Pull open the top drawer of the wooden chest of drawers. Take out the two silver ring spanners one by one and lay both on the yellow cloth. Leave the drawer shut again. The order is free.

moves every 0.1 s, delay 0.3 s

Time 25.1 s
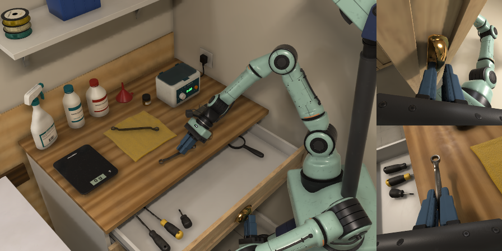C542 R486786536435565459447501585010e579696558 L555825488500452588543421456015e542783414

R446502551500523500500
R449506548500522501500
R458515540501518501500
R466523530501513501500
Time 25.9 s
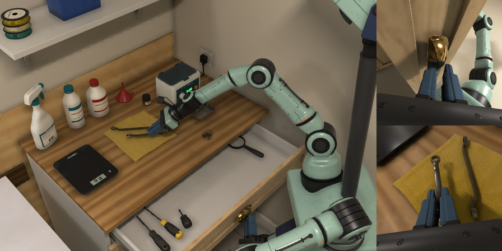C542 R454792566424564493490500600010e560712557 L555825488500452588543421456015e542783414

hold
hold
hold
hold
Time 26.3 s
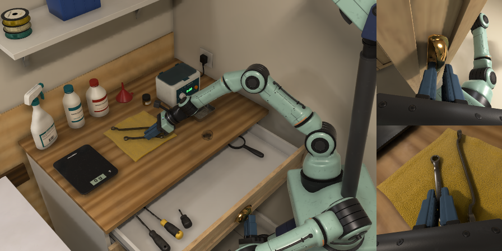C542 R452797568424564494492500600010e557717558 L555825488500452588543421456015e542783414

hold
R500501499
hold
hold
R501501499500500500520
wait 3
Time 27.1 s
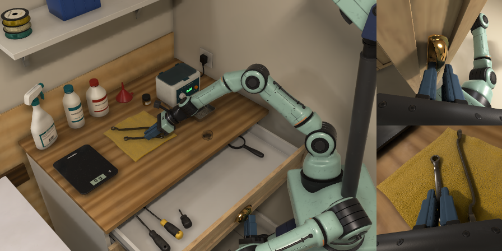C542 R452797568424564494492500600010e557717559 L555825488500452588543421456015e542783414

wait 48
R507484501 L488498512
R515467501 L476498524
R527449499 L463498537
R536444497 L455498545
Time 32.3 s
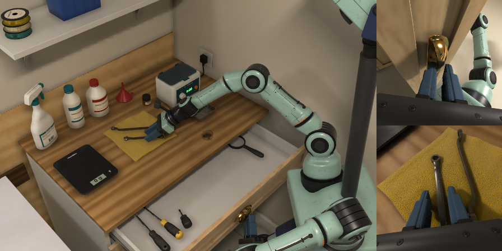C542 R452797568424564494492500600030e558716559 L555825488500452588543421456015e542783414

R545446493 L453498548
R551449489 L452498548
R553455487 L452498548
R551460488 L452498548
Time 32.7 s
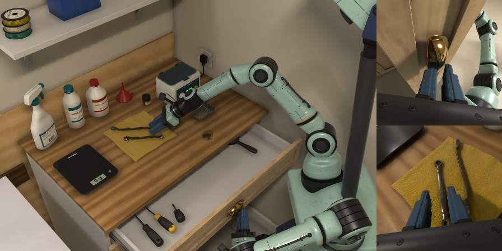C542 R459785568423564494492500600030e565706556 L547825496501451587544422456014e541783419

R544468490 L453498548
R535475492 L453498547
R522485495 L455498545
L458498542
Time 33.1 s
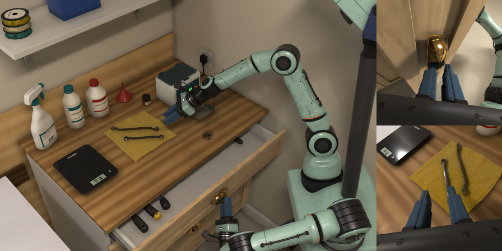C542 R477768564423564494492500600030e586690553 L530825513501451587544422456014e540786432

R503498499 L465498535
L472498528
L478498522
L483498517
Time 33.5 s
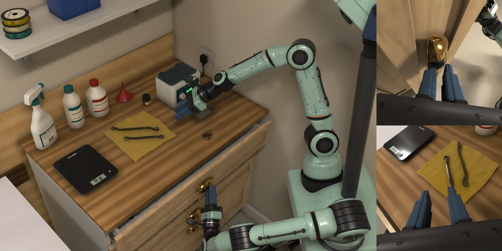C542 R484763562424564494492500600030e593687553 L516825526501451587544422456014e543792444

L488498512
hold
hold
hold
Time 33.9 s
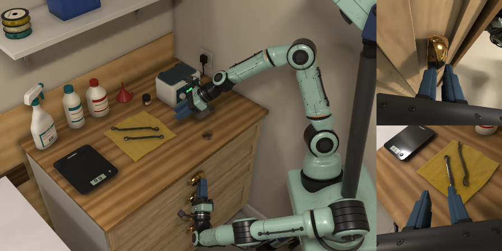C542 R484763562424564494492500600030e593687553 L510825533501452588543421456015e546796450

hold
hold
hold
R500499501
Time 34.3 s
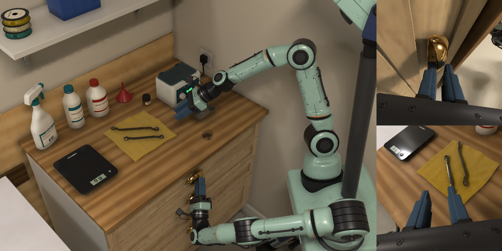C542 R484762562424564494492500600030e593687553 L509825534501452588543421456015e547797452

hold
hold
hold
hold
L499498501500499499517
